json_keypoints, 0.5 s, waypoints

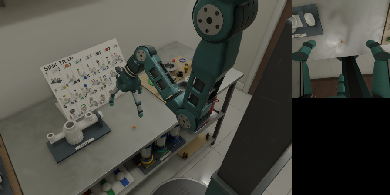R 376 75 175, 0 0 -100, -59 -81 0, 145, tips 0 -81 153, 70 40 153, -70 41 153. Base. Camera -164 406 783, 58 -45 -68, -62 -78 -2
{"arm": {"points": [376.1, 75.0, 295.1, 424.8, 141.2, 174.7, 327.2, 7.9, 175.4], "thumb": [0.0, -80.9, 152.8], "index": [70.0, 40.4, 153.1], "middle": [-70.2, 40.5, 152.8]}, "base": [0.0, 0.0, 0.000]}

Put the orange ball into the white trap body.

{"arm": {"points": [373.5, 72.4, 242.9, 415.9, 118.9, 122.6, 330.1, 25.1, 123.3], "thumb": [0.0, -65.5, 152.5], "index": [51.1, 29.5, 152.9], "middle": [-49.9, 28.9, 152.5]}, "base": [0.2, 0.0, -0.001]}
